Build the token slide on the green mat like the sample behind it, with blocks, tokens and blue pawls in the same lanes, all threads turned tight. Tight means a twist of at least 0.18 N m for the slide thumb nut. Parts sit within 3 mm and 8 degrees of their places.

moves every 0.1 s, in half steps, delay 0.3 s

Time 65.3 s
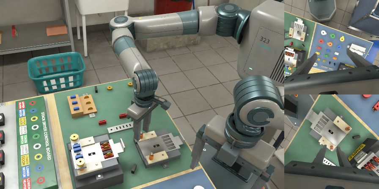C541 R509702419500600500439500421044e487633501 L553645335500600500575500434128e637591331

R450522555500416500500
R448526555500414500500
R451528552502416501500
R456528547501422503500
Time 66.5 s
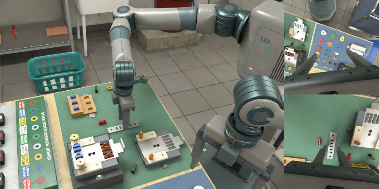C541 R491708437500600500536500407044e488632522 L553645335500600500575500434128e637591331

R502510501500498500500e498498493
R502522501
R502532501
R503530499
R504520500
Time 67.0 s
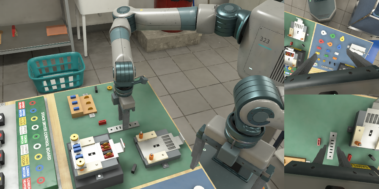C541 R491709437500600500537500407044e488632522 L553645335500600500575500434128e637591331

R504508500
hold
hold
R502498501
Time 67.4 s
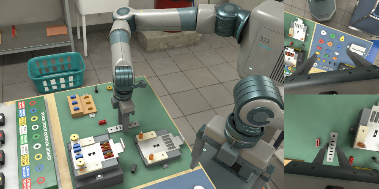C541 R491714437500600500537500407044e488633521 L553645335500600500575500434128e637591331

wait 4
R502498501
hold
hold
R502498501500498500460
R503498499500498500460
R503496499500500500464
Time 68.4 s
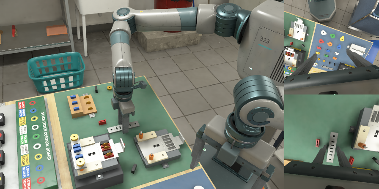C541 R491715437500600500537500407044e488633522 L553645335500600500575500434128e637591331

hold
R503482499
R503458499
R510428491500514500500
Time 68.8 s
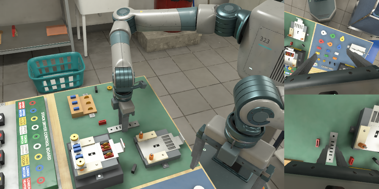C541 R491715437500600500538500407029e488633522 L553645335500600500575500434128e637591331

R522406477500538500500
R536408458502562501500
R544426444502578501500
R548452439502586501500
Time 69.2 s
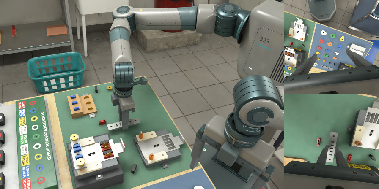C541 R491710437500600500536500407029e488632522 L553645335500600500575500434128e637591331

R548468437500590500500e494496429
R548476439498592499500e497498426
R550476440498592499500e499500426
R550478440500592500500e501500423
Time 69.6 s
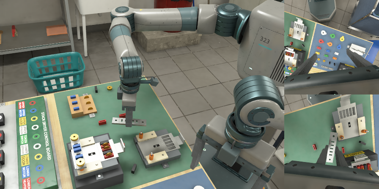C541 R498697428500600501491501400029e487628513 L553645335500600500575500434128e637591331

R550480438500592500500
R548484439499588502500
R544490444499582502500
R537502455497568501500
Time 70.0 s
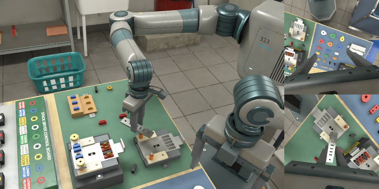C541 R504693419500600500447500415029e486628502 L553645335500600500575500434128e637591331

R528514466498552499500
R520522478498534499500
R511522489
R506518496500508500500
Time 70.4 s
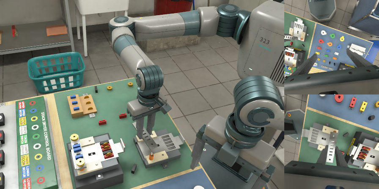C541 R512692409500600500412500453029e487629491 L553645335500600500575500434128e637591331

hold
hold
hold
R504498501
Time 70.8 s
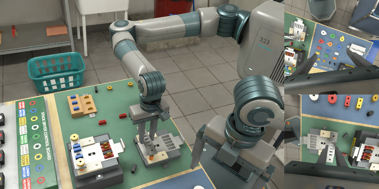C541 R514696406500600500407500463029e488631488 L553645335500600500575500434128e637591331

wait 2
R502498501
hold
R502502501
R504506501
R504508501
R504510501
R502510501
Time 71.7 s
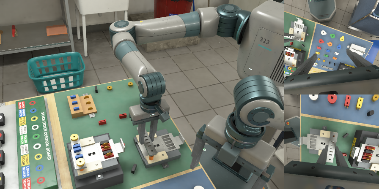C541 R514697406500600500407500463029e488632488 L553645335500600500575500434128e637591331

R502512501
R502510501
R502510501
R502510501
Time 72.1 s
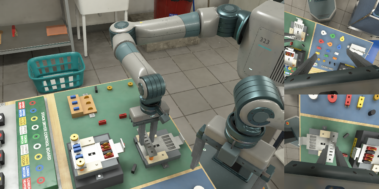C541 R514699407500600500407500463029e488633488 L553645335500600500575500434128e637591331

R502510501
hold
hold
hold
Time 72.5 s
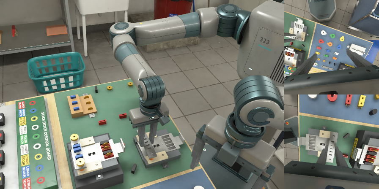C541 R514700407500600500407500463029e488634488 L553645335500600500575500434128e637591331

R501508503
R501504503
R500502504
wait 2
R500502504
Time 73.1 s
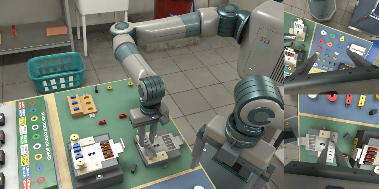C541 R514700407500600500407500463029e488634488 L553645335500600500575500434128e637592331

R500504504
R501506503
R503504499
hold
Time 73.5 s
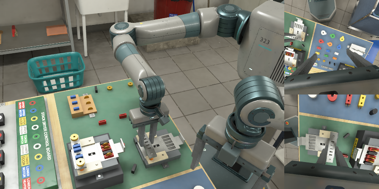C541 R514701407500600500407500463029e488634488 L553645335500600500575500434128e637591331

hold
hold
R502498501500500500511
hold
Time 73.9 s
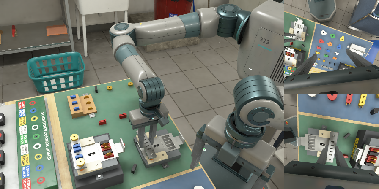C541 R514702407500600500407500463029e488634488 L553645335500600500575500434128e637591331

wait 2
R502494501
R501474503
R497454512
R481452548499496502500
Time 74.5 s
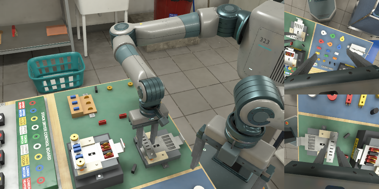C541 R514702407500600500407500463040e488634488 L553645335500600500575500434128e637591331

R463466589500492500500
R447486623500490500500e491482630
R438500639500488500500e499482644
R435508642500488500500
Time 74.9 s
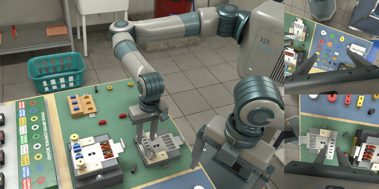C541 R513697409500600500407500463040e488632490 L553645335500600500575500434128e637591331

R435510642502488501500
R435510642502490501500
R437510643502490501500
R436508645500488500500
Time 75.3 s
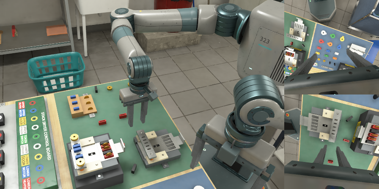C541 R503696430500600499410500457040e487629514 L553645335500600500575500433128e637591331

R437508643500488500500
R437508643500488500500
R437510643502490501500
R438512641502490501500
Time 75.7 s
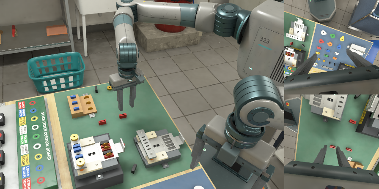C541 R491698453500600500413500451040e492626539 L553645335500600500575500434128e637591331

R439512637502490501500
R444516624502490501500
R454522606502490501500
R465528578
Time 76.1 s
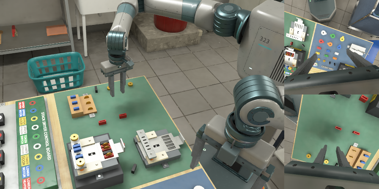C541 R480700477500600499416500445040e501622560 L553645335500600500575500434128e637591331

R477530553
R489524528
R497516512
R501508503499498502500
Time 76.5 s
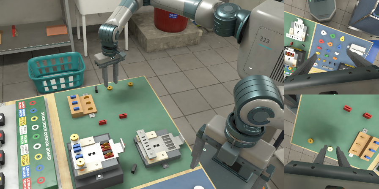C541 R472703494500600500419500441040e509619571 L553645335500600500575500434128e637591331

hold
hold
R504498500500500500500
hold
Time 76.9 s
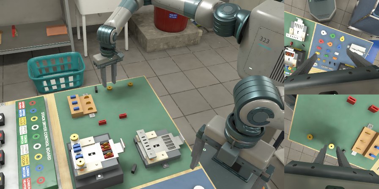C541 R470707500500600500420500440040e510619572 L553645335500600500575500434128e637591331

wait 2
R503512499
R503528499
R504538500
R504536500
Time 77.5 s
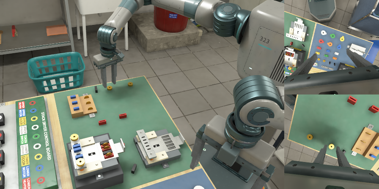C541 R470708499500600500420500440040e510619572 L553645335500600500575500434128e637591331

R504524501
R502510501
hold
hold
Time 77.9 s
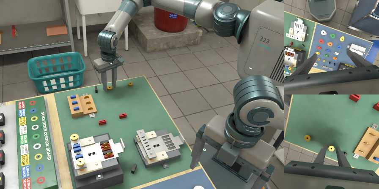C541 R470714499500600500420500440040e509620571 L553645335500600500575500434128e637591331

R502498501500500500460
hold
hold
hold
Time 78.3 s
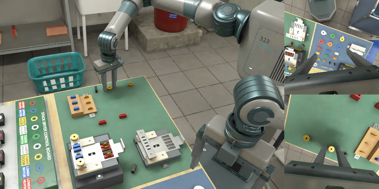C541 R470715499500600500420500440038e509620571 L553645335500600500575500434128e637591331

R503494499
R503472497
R509446488500494500500
R523432458500472500500
R540432421500448500500
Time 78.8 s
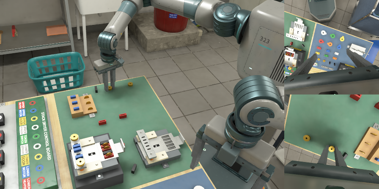C541 R470715499500600500420500440024e509620571 L553645335500600500575500434128e637591331

R556450387502428501500
R561466367502418501500e441524414
R566478361500412500500e437522398
R566480361500410500500
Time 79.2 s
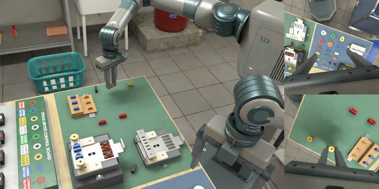C541 R474705492500600500432500427024e508620569 L553645335500600500575500434128e637591331

R568480361498410499500
R568480361500410500500
R568482361500410500500
R567482359500410500500
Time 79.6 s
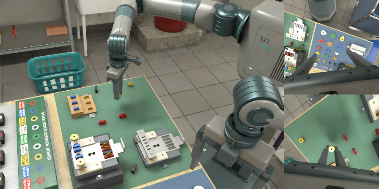C541 R484701469500600500476500403024e498624554 L553645335500600500575500434128e637591331

R567482359498412499500e465512350
R567482359498412499500e472504347
R568482361498412499500
R568482361500410500500
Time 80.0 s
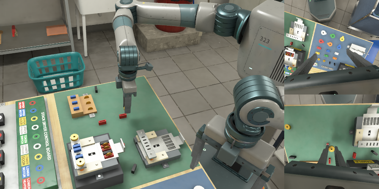C541 R495698445500600501528501404024e490627533 L553645335500600500575500434128e637591331

R568482361500410500500
R566482365500412500500
R563486374498418499500
R556490387497428501500
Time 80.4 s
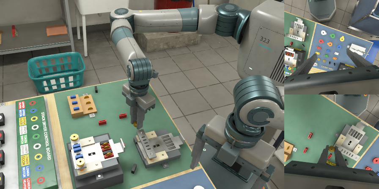C541 R506696422500600500572500430024e486628508 L553645335500600500575500434128e637591331

R544500410497442501500
R533506433497458501500
R522512461498474499500
R512512481498486499500
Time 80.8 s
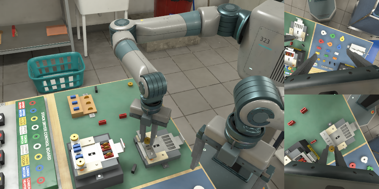C541 R515694401500600501595500470024e488628484 L553645335500600500575500434128e637591331

R505508493
R503504499
hold
hold
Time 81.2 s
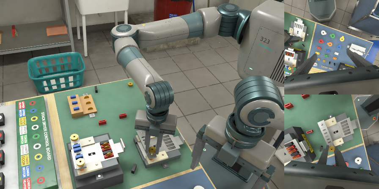C541 R519696394500600500599500485024e491629475 L553645335500600500575500434128e637591331

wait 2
R501502503
R501506503
R501508503
R501508503
